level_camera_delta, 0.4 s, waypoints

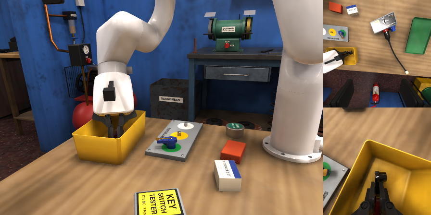R -124 249 530, 6 89 -45, -99 0 -12, 9. L -162 -49 302, 0 100 0, -26 0 -97, 89. Camera 290, -1 33 95, 100 3 0

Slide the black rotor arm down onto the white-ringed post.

R509408554487525492491 L500500500
